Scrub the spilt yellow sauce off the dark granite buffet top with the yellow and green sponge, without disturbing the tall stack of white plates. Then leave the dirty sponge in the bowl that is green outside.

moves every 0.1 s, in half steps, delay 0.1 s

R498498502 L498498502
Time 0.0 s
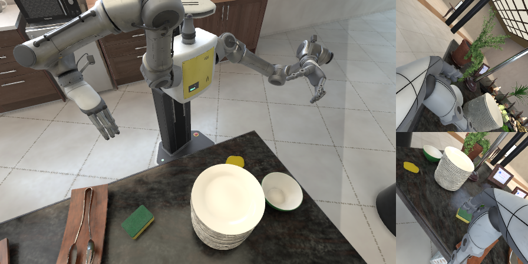C549 R422622366500600500571500430104t509490633i525612635m507613635r489613631e475539387 L599612405424513437435482574104t509510633i525388635m507387635r489387631e623669511

R498496502 L498496502
R500488502e504492499 L500488502e500490498
R500478502e504480499 L500478502e498480500
R498468502e502468498 L498466504e498470500
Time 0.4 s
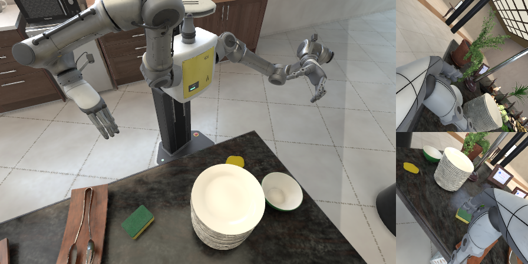C549 R422620366500600500571500430104t509490633i525612635m507613635r489613631e475538387 L600610405424513437435482574104t509510633i525388635m507387635r489387631e623668511

R498460504e504462499 L498458504e500462498
R498452504e506458501 L498450502e502454496
R500446502e508458503 L500446502e503450494
R500448502e508458503 L500448502e502452496
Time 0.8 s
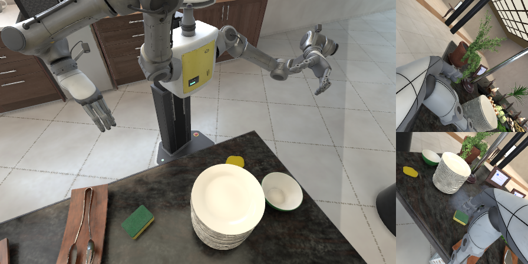C549 R421613366500600500571500430104t509490633i525612635m507613635r489613631e476530387 L599602406424513437435482574104t509510633i525388635m507387635r489387631e623659511

R498454502e504460500 L500454502e500456498
R498460502e502462498 L498460502e498462500
R498460502e504462499 L498460502e498462500
R498462502e504462499 L498460502e498462500
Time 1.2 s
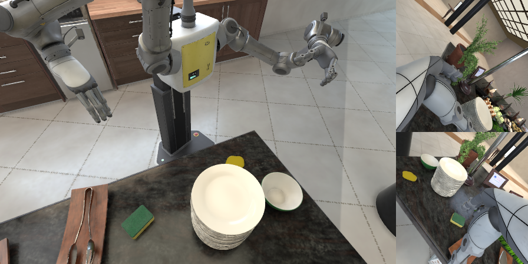C549 R422601366500600500571500430104t509490633i525612635m507613635r489613631e476521388 L600591405424513437435482574104t509510633i525388635m507387635r489387631e624649511

R498458502e504462499 L498458502e500460498
R500460502e504462499 L498460502e498462498
R500458502e504460499 L500456502e498460498
R498456504e504460499 L500456504e498458498
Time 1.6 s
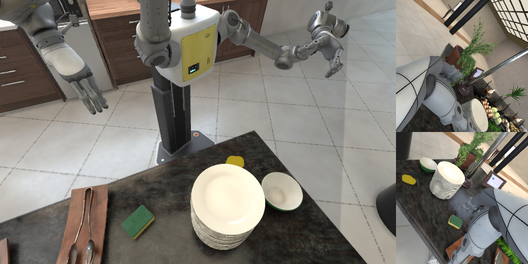C549 R422593366500600500571500430104t509490633i525612635m507613635r489613631e476512388 L599582405424513437435482574104t509510633i525388635m507387635r489387631e624640511

R498458504e504460499 L498458504e498460500
R498458502e504460499 L498456502e500458498
R498456502e504460499 L498456502e500458498
R498458502e504460499 L498458502e498460498
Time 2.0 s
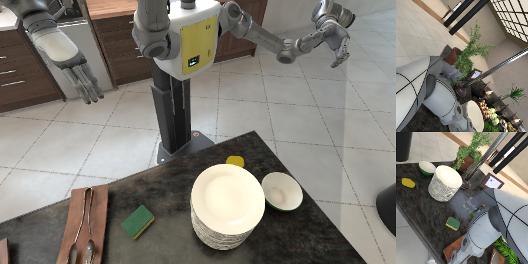C549 R422583366500600500571500430104t509490633i525612635m507613635r489613631e476503387 L600573405424513437435482574104t509510633i525388635m507387635r489387631e624631511

R500460502e504460499 L498458502e498462498
R500458502e504460499 L500456502e498460498
R498456502e504460499 L500456504e500458498
R498456504e504460499 L498458504e500460500
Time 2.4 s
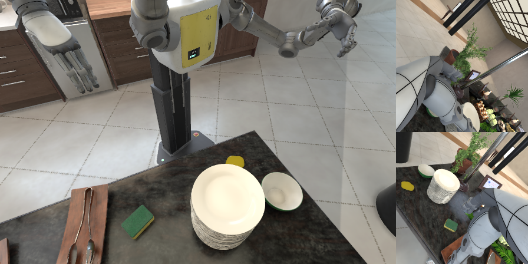C549 R422574366500600500571500430104t509490633i525612635m507613635r489613631e476494387 L600564405424513437435482574104t509510633i525388635m507387635r489387631e623622510

R498462504e502462496 L498462502e498464500
R498474502e501466494 L498472502e496472501
R498484502e503478494 L498484502e496484501
L498492502
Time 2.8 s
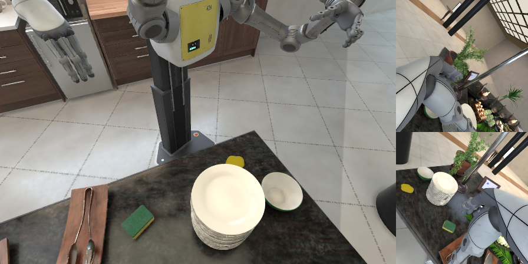C549 R422568366500600500571500430104t509490633i525612635m507613635r489613631e475485387 L600558406424513437435482574104t509510633i525388635m507387635r489387631e623614511

hold
hold
hold
hold
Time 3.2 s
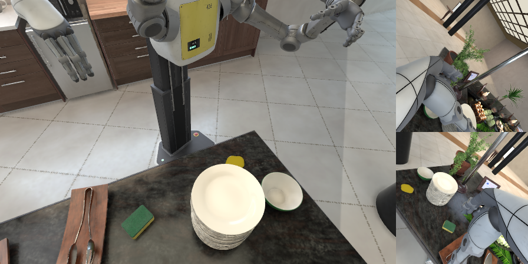C549 R422567366500600500571500430104t509490633i525612635m507613635r489613631e475484387 L600557405424513437435482574104t509510633i525388635m507387635r489387631e623614511

R505514493498500500500
R512534481494500501500
R518552470492498503500
R523564461492498503500
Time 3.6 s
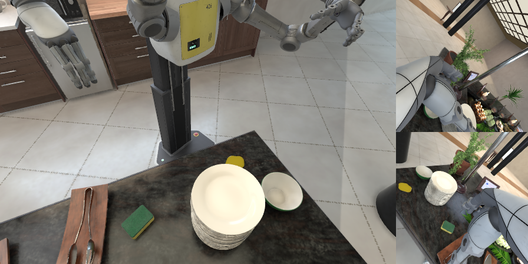C549 R423572363499600497572499430104t509490633i525612635m507613635r489613631e476485385 L599557406424513437435482574104t509510633i525388635m507387635r489387631e623613511

R526576455492498503500
R528584451490498503500
R529588449488498502500
R528588451487498504500
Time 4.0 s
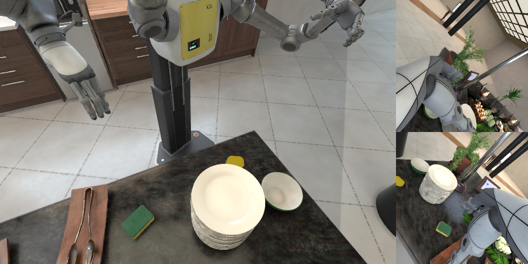C549 R430590352497600491573496432104t509490633i525612635m507613635r489613631e475490378 L600557405424513437435482574104t509510633i525388635m507387635r489387631e623613511

R528588451487498504500
R531588449488500502500
R531590449488498502500
R528590451487498504500
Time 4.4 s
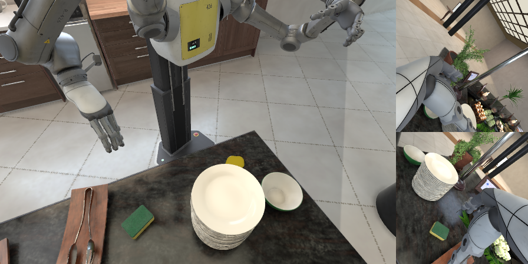C549 R436610340494598483574493433104t509490633i525612635m507613635r489613631e473499367 L599557405424513436435482574104t509510633i525388635m507387635r489387631e623613511

R528590451485498504500
R530590451486498502500e505576446
R528590453488498502500e539604442
R528592455487498504500e567630446
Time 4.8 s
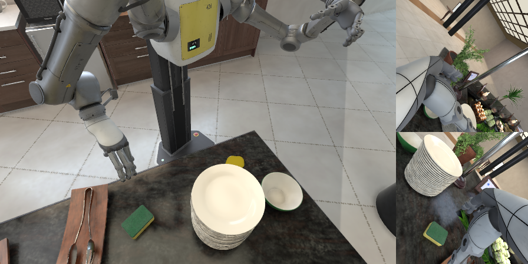C549 R442630329492596475575490435104t509490633i525612635m507613635r489613631e471513356 L599557405424513436435482574104t509510633i525388635m507387635r489387631e623613511

R528594455487498504500e582644456
R527592459488498502500e582648472
R523586465488498502500e574638487
R518574472490498503500e564622500
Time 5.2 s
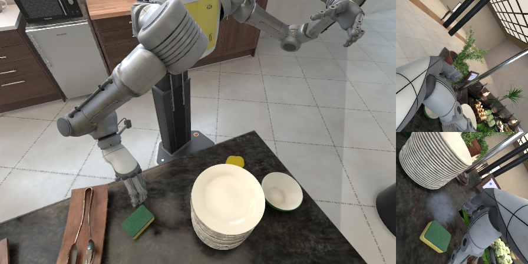C549 R448650318489594468576487436104t509490633i525612635m507613635r489613631e487541347 L600557405424513437435482574104t509510633i525388635m507387635r489387631e623613511

R513558479492498501500e550600506
R512544485494498501500e535580508
R507524491e525544509
hold
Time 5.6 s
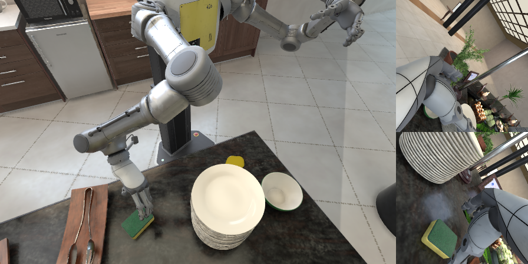C549 R451662314488592463577485438104t509490633i525612635m507613635r489613631e497563347 L599557405424513436435482574104t509510633i525388635m507387635r489387631e623613511

R500498502498500500500
hold
R498500502t500501500i500499500m500498500r500498500
R495506493t501505501i500495501m500495500r500495500e512524503
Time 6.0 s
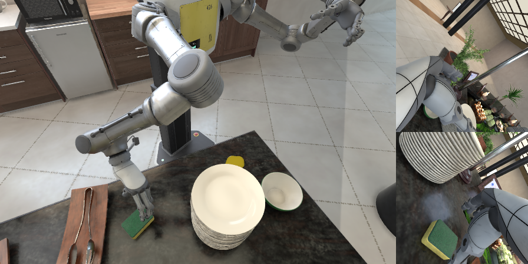C549 R451662313488592463577485438104t509490633i525612635m507613635r489613631e498565347 L599557405424513437435482574104t509510633i525388635m507387635r489387631e623613511

R494516483t501508500i500492500m500492500r500492500e519546508 Le498498498
R495528475t502510500i500490500m500490500r500490500e517562512
R494536471498500500500t500503500i500498500m500499500r500495500e513568512
R493544475t500513501i500494501m500495500r500495500e512578516
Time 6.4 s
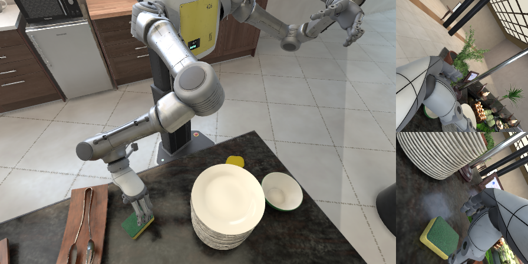C549 R450666310488592463577485438089t510498634i525603635m506604635r489605631e500573349 L599557405424513437435482574104t509510633i525388635m507387635r489387631e623613511

R494552483t500502500i500498500m500498500r500499500e517590524
R497548494t500502500m500495500r500497500e517584528
R498540500t499500500i500502500m500499500e513568526
R500528502t501518500i500492501m500494500e509550521
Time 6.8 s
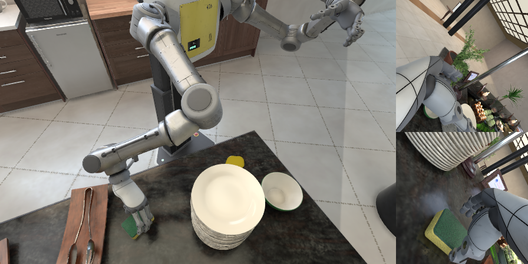C549 R449678306489592463577484438080t511504634i525600636m506600635r489600631e503591353 L599557405424513437435482574104t509510633i525388635m507387635r489387631e623613511

R500516502498498502500t500499500i500499500m500499500e508536517
R500508504t499502500i500499500m500498500
Rt498490499i500503499m500501500
Rm500501500
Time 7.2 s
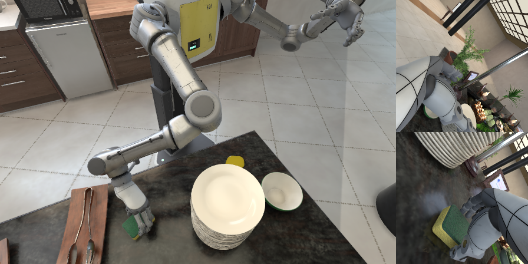C549 R449681306488592462578484439073t512508635i525598636m506598635r489599631e504599356 L599557405424513437435482574104t509510633i525388635m507387635r489387631e623613511

Rt500498499i500502499m500498500r500498500
Rt501504500i500498500m500495500r500495500
Rt501508500i500494500m500491500r500492500
Rt502510500i500490500m500490500r500490500
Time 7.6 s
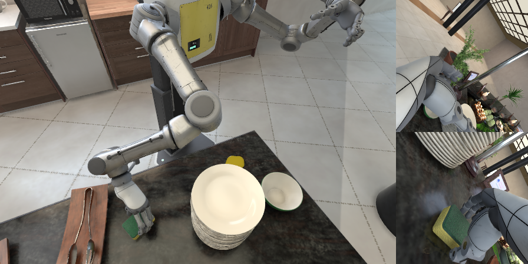C549 R449681306488592462578484439075t511506634i525599635m506596635r489597631e504599356 L599557405424513437435482574104t509510633i525388635m507387635r489387631e623613511

Rt502511500i500489500m500489500r500489500
Rt502509500i500489500m500495500r500494500
Rt501503500i500495500m500495500r500495500
Rt500503500i500495500m500496500r500496500
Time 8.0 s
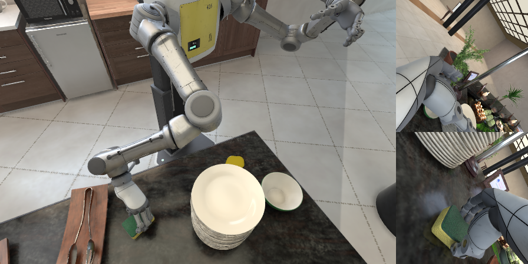C549 R449681306488592462578484439054t513516634i525586636m506585636r489585631e504599356 L599557405424513437435482574104t509510633i525388635m507387635r489387631e623613511

Rt501504500i500495500
hold
hold
Rt500501500i500499500
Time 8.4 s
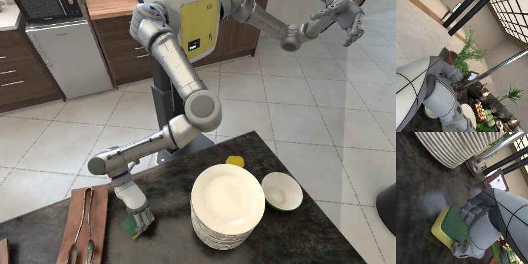C549 R449681306488592462578484439051t513516634i525584636m506583636r489581631e504599356 L599557405424513437435482574104t509510633i525388635m507387635r489387631e623613511

Rt501517497i499490498m500494498r500496500
Rt503533492i499481496m500489497
Rt505544485i498474493m500486496r500496500
Rt503533489i498480495m500488497r500495500
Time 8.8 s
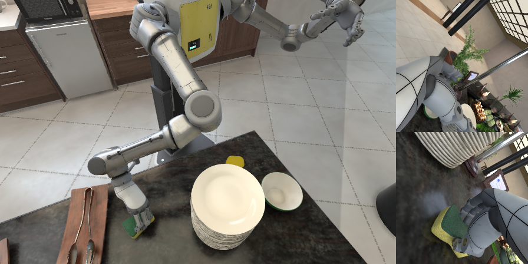C549 R449681306488592462578484439032t515529632i525577634m506577634r489578631e504599356 L599557405424513437435482574104t509510633i525388635m507387635r489387631e623613511

Rt501518495i499486497m500491499r500494500
Rt499506500i500491499m500494500r500494500
Rt499502501i500494500r500495500
R500500500t499502500m500496500r500495500
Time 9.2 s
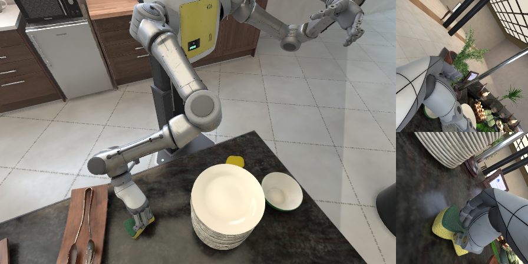C549 R449681306488591461578484439023t516533632i525573635m507572635r489571631e504599356 L599557405424513437435482574104t509510633i525388635m507387635r489387631e623613511

Rt500503500r500496500
Rt500503499i500495499
Rt500504499
Rt500504499i500496499m500497499
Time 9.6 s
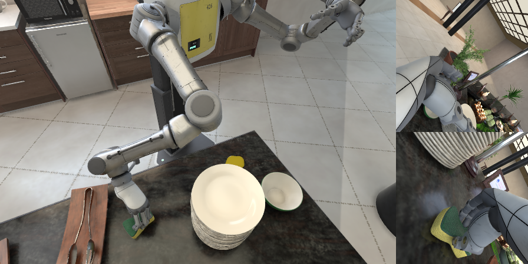C549 R449681306488592461578484439031t515526634i525574635m507572635r489566631e504599356 L600557405424513437435482574104t509510633i525388635m507387635r489387631e623613511

Rt500504500i500497500m500498500
Re512530520
R496500501e522572547
Rt501506499e522600567
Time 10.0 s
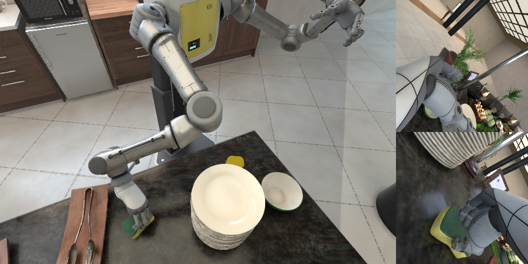C549 R449681306488592462578484439035t514523635i525575636m507573636r489566631e505601357 L599557405424513437435482574104t509510633i525388635m507387635r489387631e623613511

Rr500499500e513606574
Re502604577
Re490602577
Re478598580
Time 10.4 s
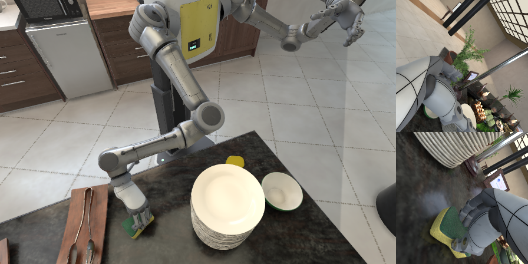C549 R449681306488592462578485439036t514522635i525576636m507573636r489566631e507622372 L600557405424513437435482574104t509510633i525388635m507387635r489387631e623613511

Re466594578
Re456590577
Re444586576
Re435578572
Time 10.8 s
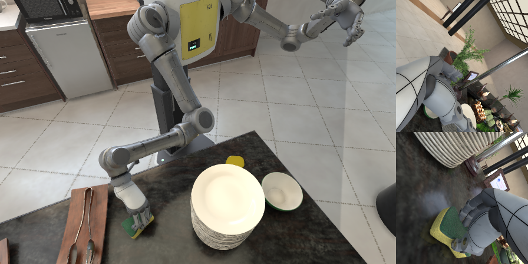C549 R449681306488592462578485439036t514522635i525576636m507573636r489565631e500642387 L600557406424513437435482574104t509510633i525388635m507387635r489387631e623613511

Re425572569
Re417564566
Re409558563
R500502502498500498500e400550558
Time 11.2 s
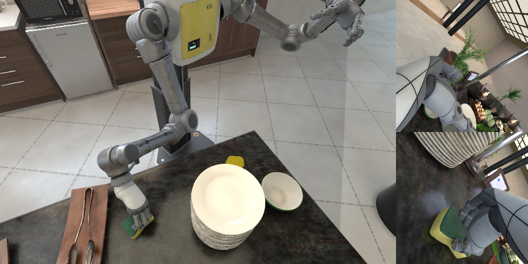C549 R449681306487592462578485439036t514522635i525576636m507573636r489565631e485657402 L600557406424513437435482574104t509510633i525388635m507387635r489387631e623613511

Re393542553
Re385532548
Ri500496499e380522541
Re375512535
